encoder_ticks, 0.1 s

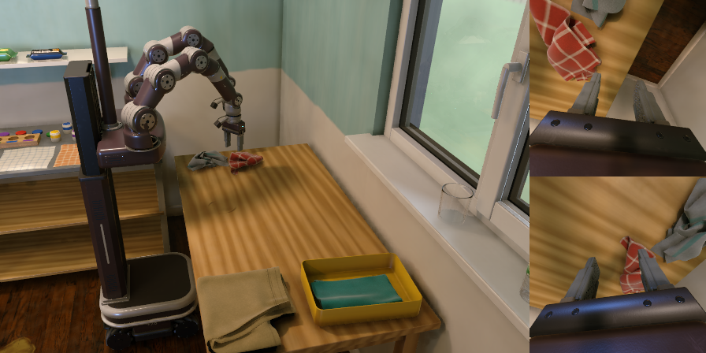R joints -29 39 24 81 1 36 -12, 448 31 158, 0 1 -100, -65 76 1, 60. L joints 10 35 24 91 2 25 -2, 486 265 157, 9 0 -100, -18 98 -1, 50. Torso joints 743. Base. Camera 108 -1863 1074, 22 85 -49, 97 -24 1
1715,2488,2324,2972,2058,2454,1913,60,2166,2446,2321,3084,2068,2330,2029,50,743,0,0,2048

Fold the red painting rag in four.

1714,2512,2325,2955,2058,2448,1874,53,2166,2448,2320,3082,2067,2331,2030,50,743,0,0,2048
